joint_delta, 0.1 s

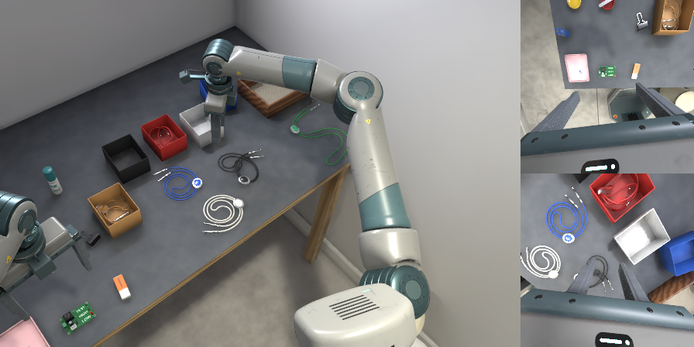R joints 118 42 -115 75 -71 88 -5, 702 -371 108, 4 -1 -100, 55 -83 3, 53. L joints 118 39 -91 99 -66 102 -118, 568 207 201, 0 0 -100, 0 -100 0, 128. Torso joints 548. Camera 70 247 1056, 37 -49 -79, -74 -66 6

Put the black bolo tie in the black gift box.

R508550507559491518393504
